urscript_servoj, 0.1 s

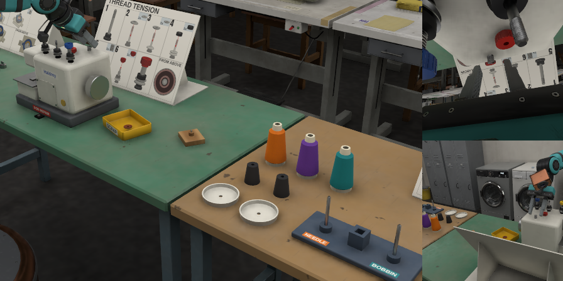R joints 33 -18 116 15 45 -23, 539 -263 219, 61 -19 -77, 29 96 0, 40. Camera -930 -1293 819, 81 34 -47, 39 -92 0
servoj([0.5755, -0.3182, 2.0196, 0.2533, 0.7821, -0.4000])
rq_move(163)

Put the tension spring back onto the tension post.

servoj([0.5748, -0.3181, 2.0334, 0.2562, 0.7691, -0.4043])
